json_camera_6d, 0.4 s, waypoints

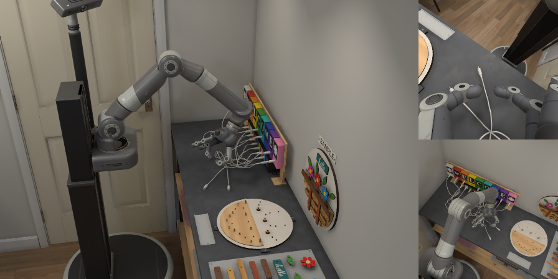R 17 102 2168, -49 86 13, -66 -47 59, 21, tips 0 -24 157, 30 125 157, 0 21 160, -30 125 157. Base. Camera 2144, -1 -86 -50
{"arm": {"position": [0.017, 0.102, 2.168], "rotation": [-0.568, -0.202, -0.798, -0.660, -0.466, 0.589], "gripper": 0.021, "thumb": [0.000, -0.024, 0.157], "index": [0.030, 0.125, 0.157], "middle": [0.000, 0.021, 0.160], "ring": [-0.030, 0.125, 0.157]}, "base": [0.000, 0.000, 0.000]}

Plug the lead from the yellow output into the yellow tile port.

{"arm": {"position": [-0.004, 0.183, 2.176], "rotation": [-0.385, -0.159, -0.909, -0.834, -0.362, 0.417], "gripper": 0.021, "thumb": [0.000, -0.023, 0.158], "index": [0.030, 0.125, 0.157], "middle": [0.000, 0.021, 0.160], "ring": [-0.030, 0.125, 0.157]}, "base": [0.000, 0.000, 0.000]}
